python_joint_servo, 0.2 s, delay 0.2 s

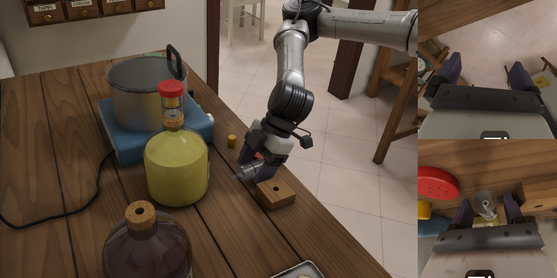R joints -43 84 27 122 -125 65 -120, 405 -504 22, 40 -17 -90, 38 92 0, 60. L joints 112 12 -83 78 -70 103 17, 520 -3 348, 0 -4 -100, -79 -61 3, 94. Torso joints 282. Camera 918 -219 555, -61 -50 -61, -63 78 0
right.servo_j([-0.742, 1.468, 0.479, 2.138, -2.175, 1.135, -2.102])
right.gripper.move(0.060)
left.servo_j([1.957, 0.218, -1.447, 1.359, -1.214, 1.803, 0.301])
left.gripper.move(0.094)
torso.move(0.282)

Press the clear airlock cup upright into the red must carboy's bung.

right.gripper.move(0.024)
